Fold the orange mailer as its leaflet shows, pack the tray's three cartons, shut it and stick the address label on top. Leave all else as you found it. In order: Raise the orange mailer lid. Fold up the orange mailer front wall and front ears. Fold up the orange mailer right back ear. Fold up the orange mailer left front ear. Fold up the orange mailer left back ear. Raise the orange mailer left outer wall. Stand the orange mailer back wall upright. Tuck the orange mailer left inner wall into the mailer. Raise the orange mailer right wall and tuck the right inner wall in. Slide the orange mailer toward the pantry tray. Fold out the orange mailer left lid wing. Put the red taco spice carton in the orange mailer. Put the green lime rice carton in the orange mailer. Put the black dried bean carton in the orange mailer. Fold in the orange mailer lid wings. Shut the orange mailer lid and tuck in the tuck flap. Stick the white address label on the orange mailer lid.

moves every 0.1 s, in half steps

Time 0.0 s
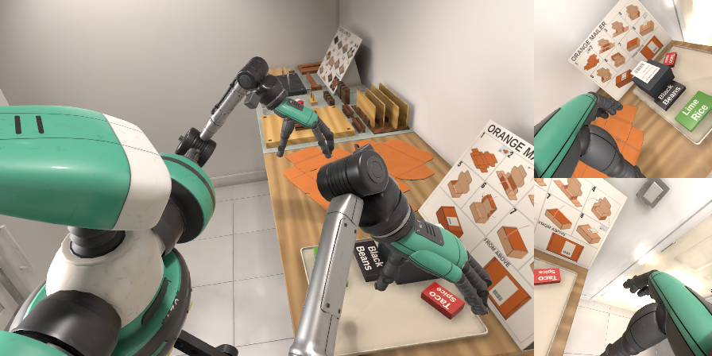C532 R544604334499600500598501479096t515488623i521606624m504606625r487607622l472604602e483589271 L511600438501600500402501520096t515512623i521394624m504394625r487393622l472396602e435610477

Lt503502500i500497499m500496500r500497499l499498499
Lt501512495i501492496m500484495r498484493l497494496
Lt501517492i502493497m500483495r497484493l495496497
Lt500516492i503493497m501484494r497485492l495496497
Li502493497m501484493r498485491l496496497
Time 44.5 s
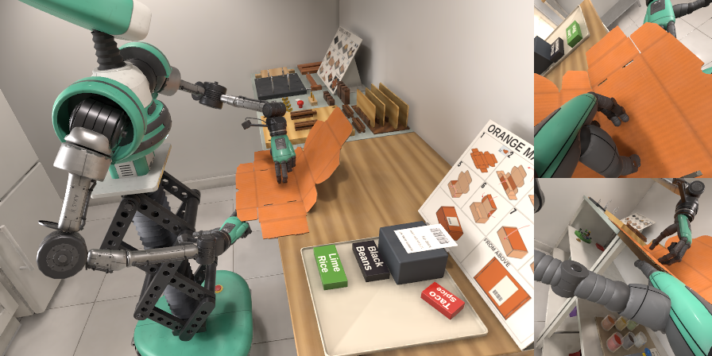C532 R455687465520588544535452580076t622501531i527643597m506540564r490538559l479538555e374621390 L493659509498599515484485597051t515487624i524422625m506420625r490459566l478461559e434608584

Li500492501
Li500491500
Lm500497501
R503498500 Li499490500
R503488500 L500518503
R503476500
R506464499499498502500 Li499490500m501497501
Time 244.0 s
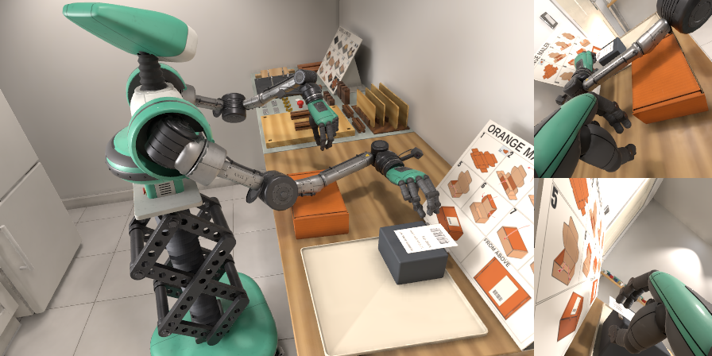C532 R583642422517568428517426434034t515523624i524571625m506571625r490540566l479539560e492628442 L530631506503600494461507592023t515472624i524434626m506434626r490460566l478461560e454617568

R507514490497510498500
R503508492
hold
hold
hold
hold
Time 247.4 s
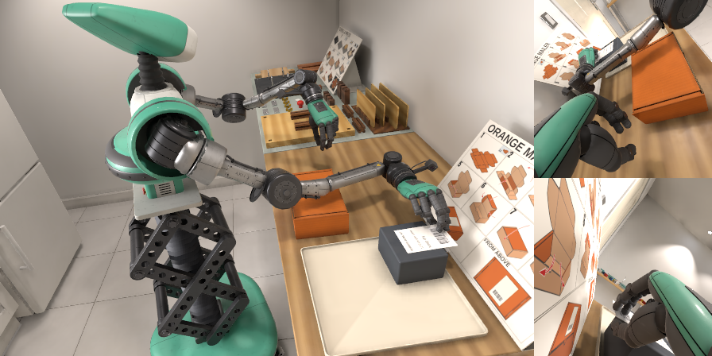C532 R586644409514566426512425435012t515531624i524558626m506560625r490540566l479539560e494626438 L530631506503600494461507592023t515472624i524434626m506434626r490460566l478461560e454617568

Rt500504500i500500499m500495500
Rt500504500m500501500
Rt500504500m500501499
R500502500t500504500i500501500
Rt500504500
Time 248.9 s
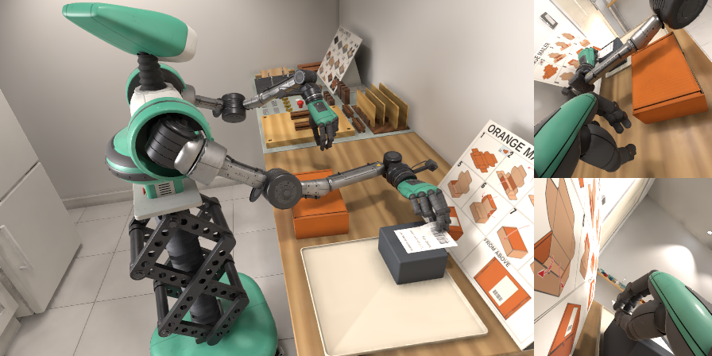C532 R586644409514566426511425435000t515545622i523558625m506558624r490540562l479539555e494626438 L530631506503600494461507592023t515472624i524434626m506434626r490460566l478461560e454617568

Rr500500497l500500498
Rt500505499l500501498
Rr500501498l500501498
hold
Rr500501498l500501499
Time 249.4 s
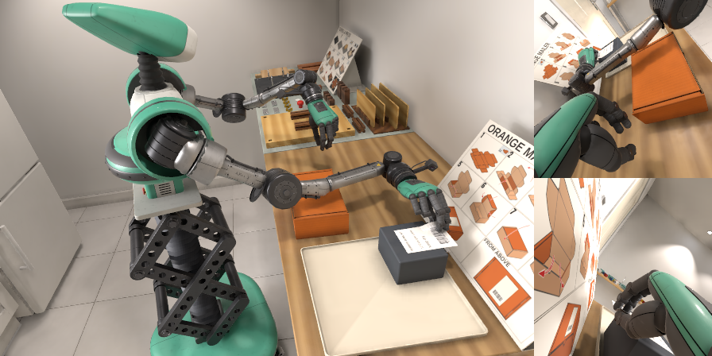C532 R586644409514566426511425435000t515545623i523558625m506558624r490541558l479541552e494626438 L530631506503600494461507592023t515472624i524434626m506434626r490460566l478461560e454617568

Rr499501499l500501499
Rr499501499
Rr499501499
Rr500502499
hold
R500496500
R499490502500500497500
R497482500500500493500
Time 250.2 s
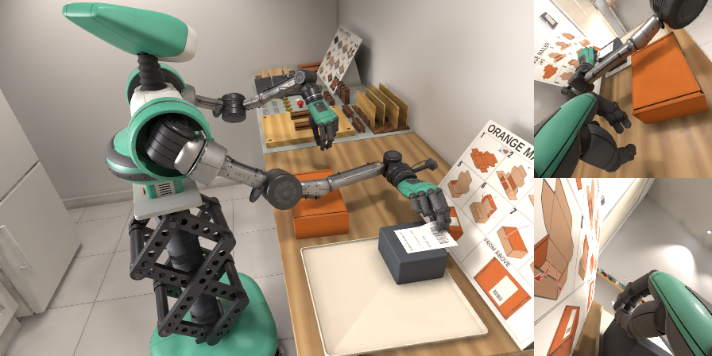C532 R586643409515566426511425435000t515545623i523558625m506557624r490543556l478542551e494626438 L530631506503600494461507592023t515472624i524434626m506434626r490460566l478461560e454617568

R497474500502500491500i499495499
R494464501501500488500t501506497
R493458500501500488500
R493454500501500488500
R491454498501500488500
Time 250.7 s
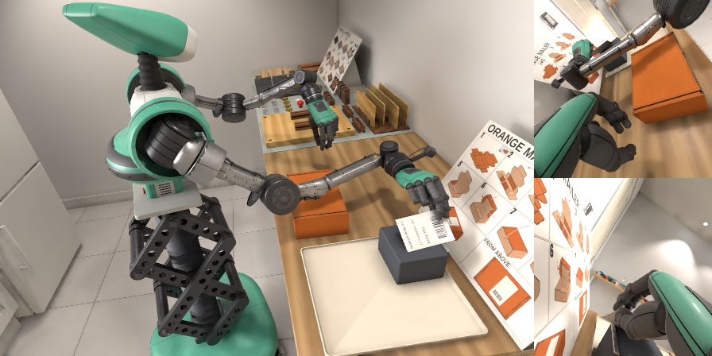C532 R585635409520565427504425434000t515544623i523556625m506556624r490543556l478542551e492628436 L530631506503600494461507592023t515472624i524434626m506434626r490460566l478461560e454617568

R490452497500500490500
R490452497500502493500
R488454499501498496500
R486454499501494496500
R480462500503484500500
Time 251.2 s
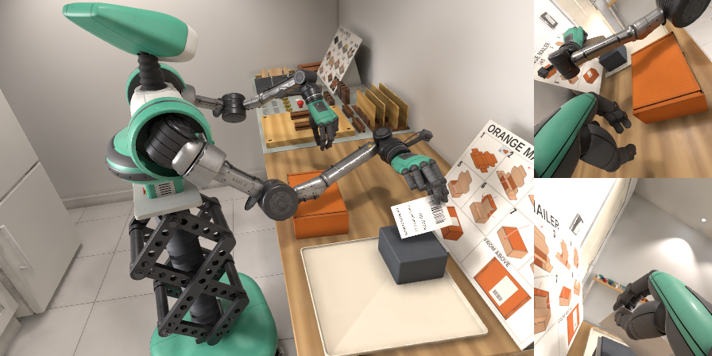C532 R582623409526564428501425434000t515544622i523556625m506556624r490543556l478542551e491630432 L530631506503600494461507592023t515472624i524434626m506434626r490460566l478461560e454617568

R476476502506474502500
R471490506506466505500
R469494505506464505500
R468494506506462505500
R469494505506462505500
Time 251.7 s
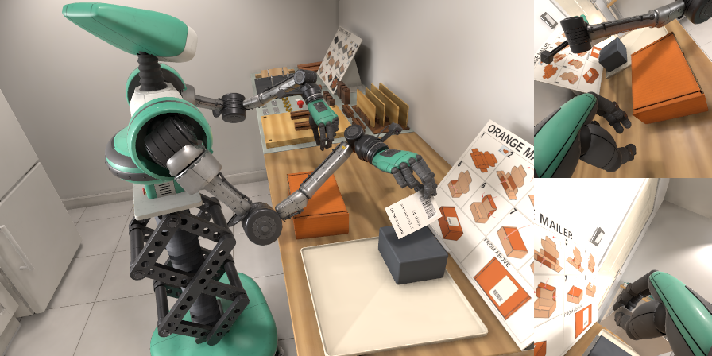C532 R575620412544570443525430434000t515544622i523556625m506556624r490543556l478542551e480640422 L530631506503600494461507592023t515472624i524434626m506434626r490460566l478461560e454617568

R471494506505462504500
R471494506505464504500e454518451
R471494506505464506500
R472494504507462508500
R472494504506462505500
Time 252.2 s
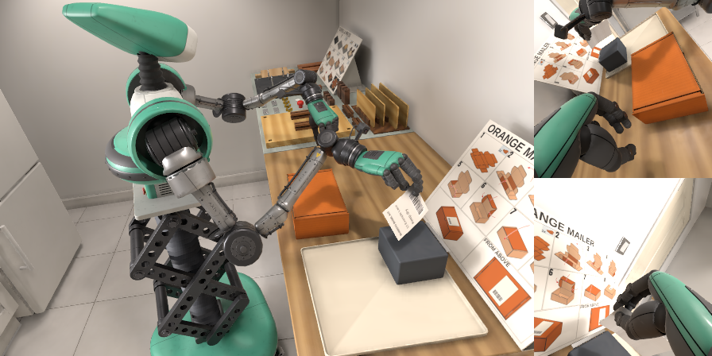C532 R569619414555574461547434442000t515544622i523556625m506556624r490543556l478542551e468645411 L530631506503600494461507592023t515472624i524434626m506434626r490460566l478461560e454617568

R471494506506462505500
R472494504506462505500
R472494504505462506500
R474496505505464506500e459494458
R475496507505462506500
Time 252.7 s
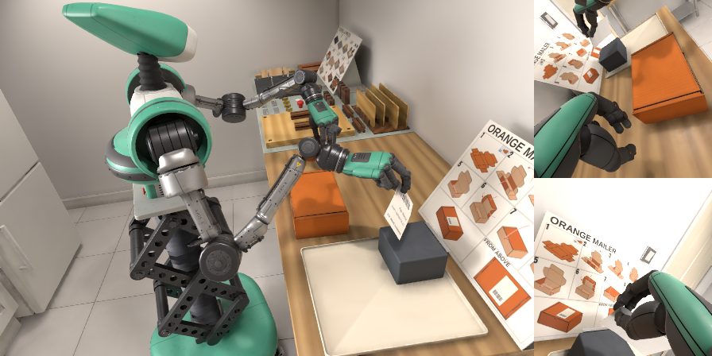C532 R562617417561578487569440460000t515544622i523556625m506556624r490543556l478542551e456645401 L530631506503600494461507592023t515472624i524434626m506434626r490460566l478461560e454617568

R476496505504462508500t500507498i500496498m500498500
R476496505502462507500
R477496508501462508500 L500498493
R477498508501462508500 L503498482502502501500
R475498507498462509500 L508498466
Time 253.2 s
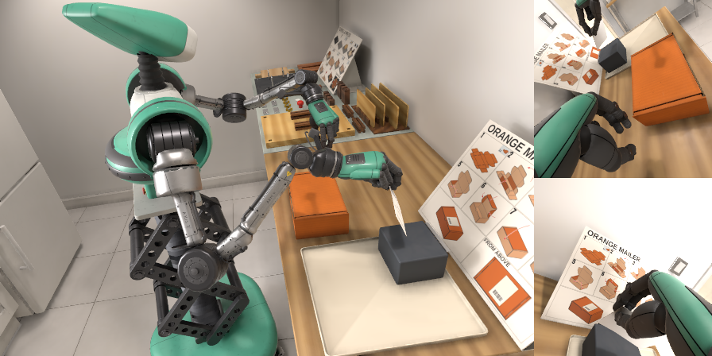C532 R556617420556582506582445482000t515545623i524556624m506557625r490543556l478542551e447642391 L530631504502600494461506592023t515472624i524434626m506434626r490460566l478461560e455617567

R474500505498462509500 L511498454504502501500
R472498507498462509500 L513498445504502501500
R471498509498462509500 L514498443504504501500
R471498509498462509500 L514498443
R474498508498462509500 L514498443503502500500
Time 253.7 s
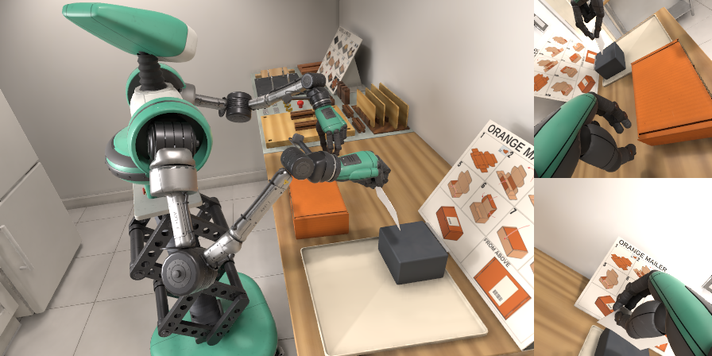C532 R548617422544587522587452515000t515545623i524556624m506557625r490543556l478542551e442637384 L533631490501600497463503593023t515472624i524434626m506434626r490460566l478461560e461613557

R474498508498462509500 L513498445504502501500e524470468
R473498510498462509500 L512498449e522460477
R475500511497462510500 L511498458503502500500e517464480
R476498512498460509500 L509498467e513472482
R475500511500460510500 L505500479500502500500
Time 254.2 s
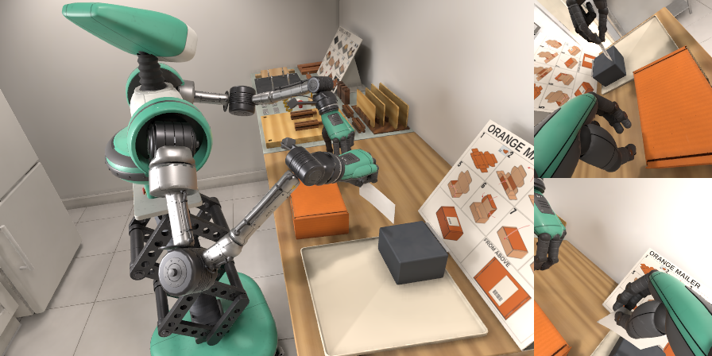C532 R541617425527590533580460544000t515545623i524556624m506557625r490543556l478542551e443632379 L536631479500600500465500594023t515472624i524434626m506434626r490460566l478461560e465605550

R473500510501462508500
R472500512504462505500
R469502512509462502500i499496499m500496498 L499498502500500500500
R466504512514464498500
R465508511519466494500
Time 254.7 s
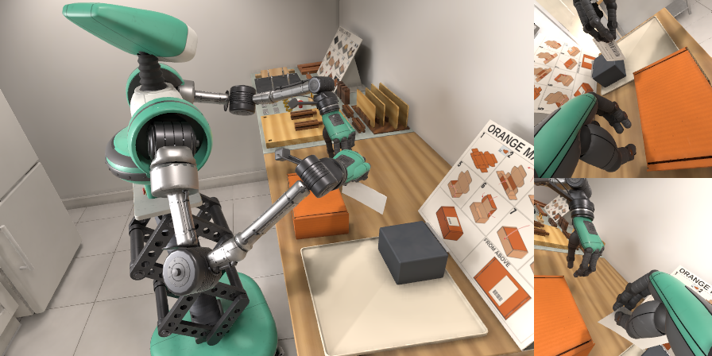C532 R533618429513588545563457565000t515545623i523556625m506557625r490543556l478542551e445632380 L536631478500600500466500594023t515472624i524434626m506434626r490460566l478461560e466604550

R465510511523470492500
R465512511526472492500 L500500500
R465512511529474491500
R465512511529476491500
R467512511529476491500
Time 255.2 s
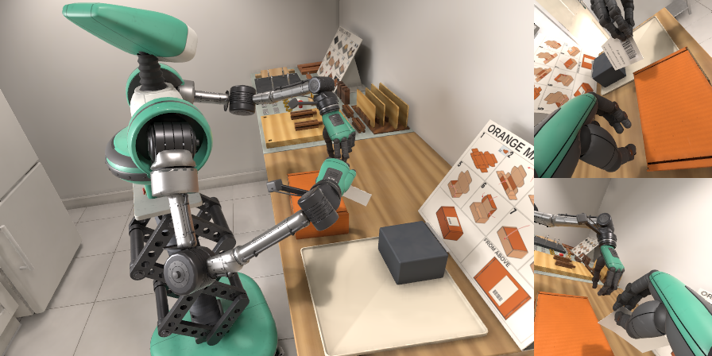C532 R524620432507574567543437565000t515545623i523556625m506557625r490543556l478542551e441641388 L536631478500600500466500594023t515472624i524434626m506434626r490460566l478461560e466604549

R467512511527476490500e489522529
R466512512528474488500e490520527
R466514512529474491500
R466514512529476491500
R466514512529476491500
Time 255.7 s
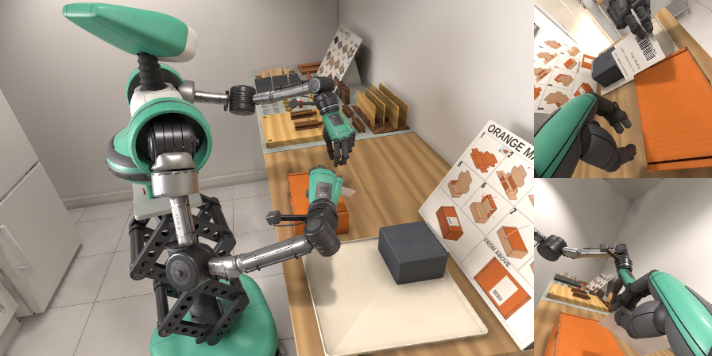C532 R515623436497555584523419554000t515545623i523556625m506557625r490543556l478542551e439646396 L536631478500600500466500594023t515472624i524434626m506434626r490460566l478461560e466604549

R468516516530476490500
R470524520529474491500
R474538528524478495500
R486552537517484500500t501507498
R497554538511490505500
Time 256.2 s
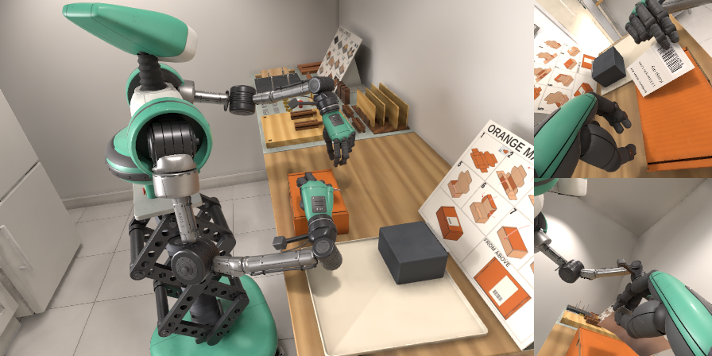C532 R508631443483536592511408538000t515545623i523556625m506557625r490543556l478542551e438651405 L536631478500600500466500594023t515472624i524434626m506434626r490460566l478461560e466604549

R504548532
R503536522501498506500
R503526517
R502516511
R501508506499500502500
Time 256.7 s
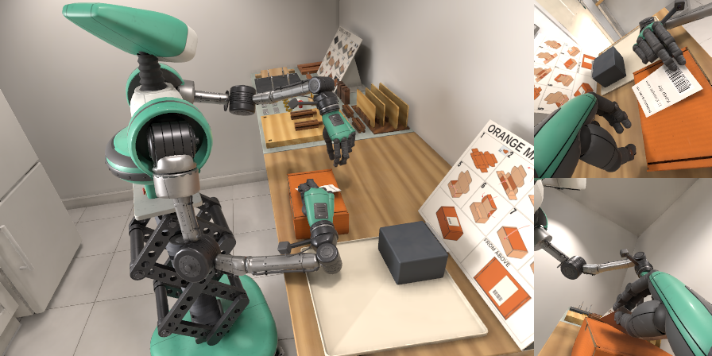C532 R509639448480534592514408537000t515545623i524556625m506557625r490543556l478542551e438652409 L536631478500600500466500594023t515472624i524434626m506434626r490460566l478461560e466604549

hold
Rt501508497i499495499m500496499
hold
R500500500500502500500 L495500489
R497500500500506500500 L490500473e505486496
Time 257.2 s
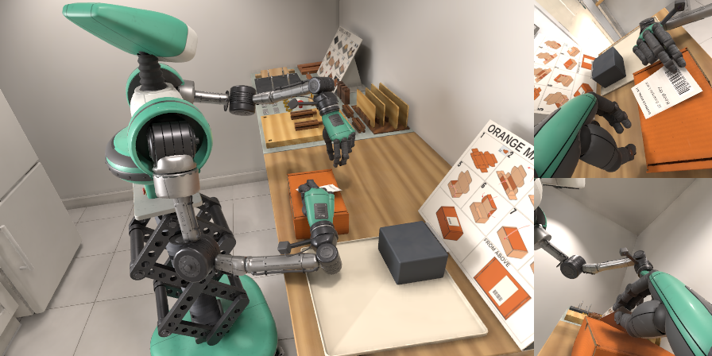C532 R509639448480535592514408538000t515545623i523556625m506557625r490543556l478542551e438652409 L536631478500600500466500594023t515472624i524434626m506434626r490460566l478461560e466604549

R496500502500508500500 L484502451e510474493
R493500502500510500500i499494498m500495498 L478502435503500500500e512466484
R493500502500512500500 L474506424e512466474
R494500501500510500500 L472510423502500501500e511464471
R496500502500506500500 L478524439502500501500e508472476
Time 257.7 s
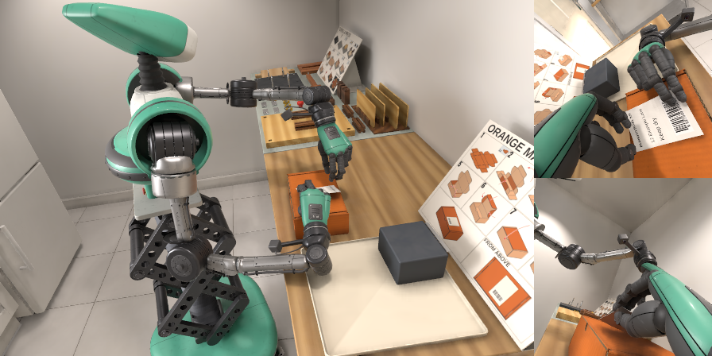C532 R508639448489535593518409536000t515544623i524555625m507556625r490543556l478542551e433653411 L529633460499600502466498594023t515472624i524434626m506434626r490460566l478461560e468596544

L486536465e505484486
L495538486502500501500e499494494
L497534498e501498498
L497526498e500498500
Rt502509497 L497520500e500496503
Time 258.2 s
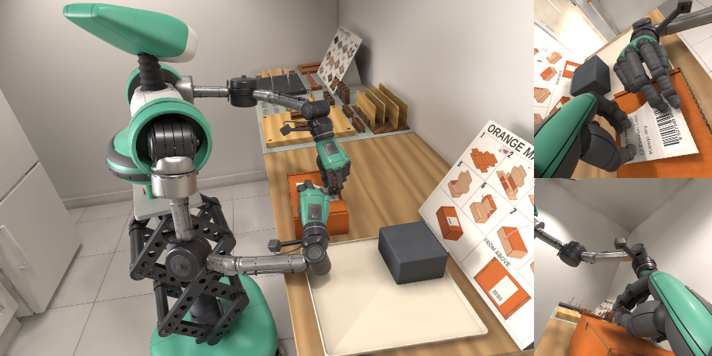C532 R508639449489535593518409536000t515544623i524555625m507556625r490543556l478542551e432653411 L528641456498600503466496594023t515472624i524434626m506434626r490460566l478461560e469594542

L497514500
L499514502
L499516502
L500516503
L499518504m500499500
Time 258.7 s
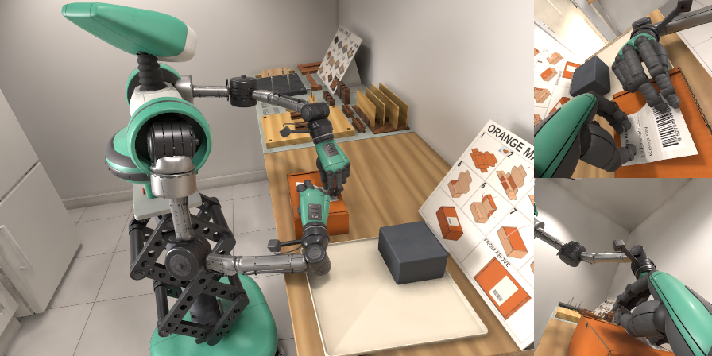C532 R508639449489535593518409536000t515544624i524555625m507556625r490543556l478542551e432653411 L528642456499600502466498594021t515472624i523436625m506435625r490460566l478461560e469594543

Li501498500
L499516504i501497501m500498501
Lm500497501
Li501496502
Lm500497502
Rt502510496m499497499 Lm500497502
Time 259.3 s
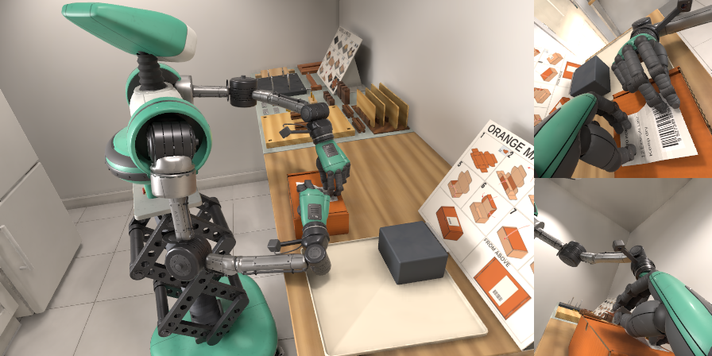C532 R508639449489535593518409536000t515544624i524555625m507556625r490543556l478542551e432653411 L528642456499600502466498594022t515472624i523436625m506435624r490460566l478461560e469594543

Rt501505498i499497499m500499499 Li501495501
Rt501500500i500499500m501500500 L499518504m500497502
Rt500499500i500501500m500501500 Li501494501
Rt500498500i500502500m500502500
Rt500498500i500503500m500503500 Lm500496502
